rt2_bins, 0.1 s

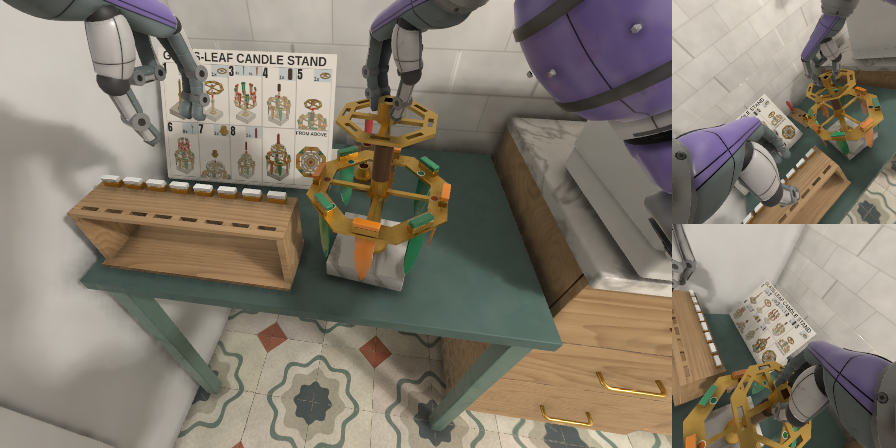R 581 0 1048, 0 1 -100, 85 53 0, 20, tips 15 29 124, 24 63 125, 5 64 125, -10 43 56. L 460 221 1073, 0 0 -100, -97 25 0, 41, tips 15 -19 125, 24 -75 125, 6 -75 126, -10 -41 66. Base. Camera 192 12 1216, 70 10 -71, 14 -99 0

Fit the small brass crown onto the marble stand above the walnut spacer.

0 128 128 127 128 128 128 241 128 128 128 128 128 128 128 128 128 128 128 128 128 128 128 128 128 128 146 128 128 128 128 128 128 128 128 128 128 128 128 128 128 128
